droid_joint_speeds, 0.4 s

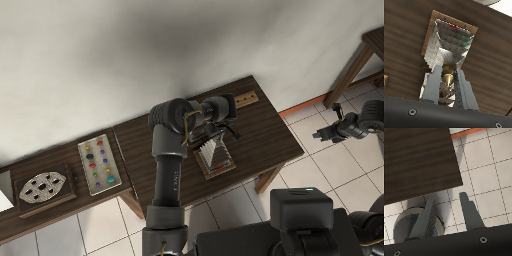R joints 106 68 -115 124 -63 -14 -49, 476 -399 1053, 35 8 -93, 20 -98 0, 36. L joints 109 -7 -132 82 -48 24 -158, 546 13 1025, 0 0 -100, -35 94 0, 21. Torso joints 847. Base. Camera 39 190 2095, 47 -6 -88, -17 -99 -2

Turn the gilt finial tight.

[0.00, 0.00, 0.00, 0.00, 0.00, 0.00, 0.00, 0.67, 0.00, 0.00, 0.00, 0.01, 0.00, -0.01, -0.01, 0.68, 0.000, 0.000, 0.000, 0.000]
